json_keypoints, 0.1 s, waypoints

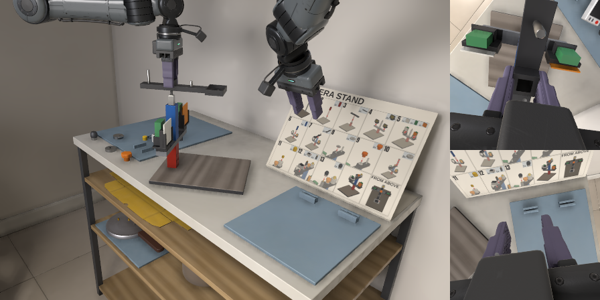R 350 -311 277, 53 0 -85, 0 -100 0, 43. L 237 84 284, 0 0 -100, 80 60 0, 29. Base. Camera -359 -756 511, 65 65 -39, 72 -69 4
{"right": {"points": [286.8, -311.2, 379.1, 350.3, -279.6, 277.3, 350.4, -342.3, 277.3]}, "left": {"points": [236.7, 84.7, 404.2, 256.4, 99.0, 284.2, 216.9, 69.2, 284.3]}, "base": [0.0, 0.0, 0.000]}

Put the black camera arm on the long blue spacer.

{"right": {"points": [286.7, -310.9, 379.3, 350.1, -279.0, 277.4, 350.4, -342.7, 277.6]}, "left": {"points": [236.5, 83.3, 389.5, 245.4, 88.7, 269.5, 229.1, 76.4, 269.5]}, "base": [0.1, 0.0, 0.000]}
